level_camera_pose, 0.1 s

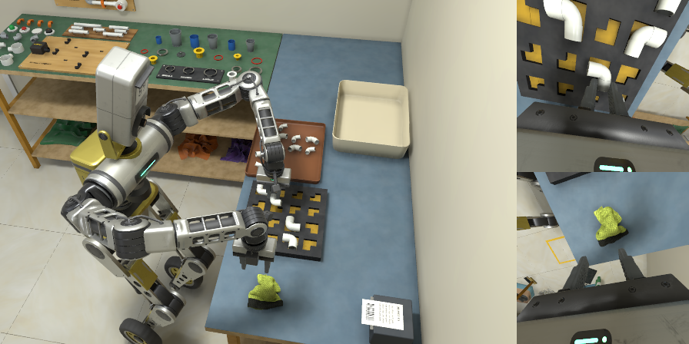R -27 1109 674, 0 100 0, 98 0 -19, 55. L 33 1215 1026, 0 100 1, -99 0 16, 21. Base. Camera 1292, -1 73 68, 100 2 0
R493777419500600500598500481055 L508804507500600501401500516021 B500500500

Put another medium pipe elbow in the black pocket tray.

L508805507500600500401500516000
